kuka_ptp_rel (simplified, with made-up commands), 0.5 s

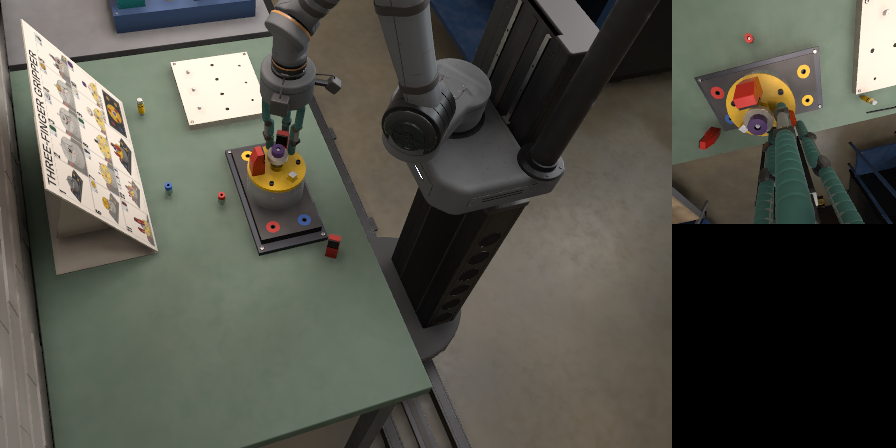R joints -35 79 14 136 -8 34 -83, 370 -85 134, 0 0 -100, 49 -87 0, 36. Torso joints 808. Base. Camera 680 738 1138, -29 -49 -82, -93 33 12

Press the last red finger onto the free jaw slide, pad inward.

PTP_REL {A1 0.08, A2 -3.38, A3 -13.75, A4 -3.60, A5 -5.89, A6 20.62, A7 -2.30}
GRIP(46.5)
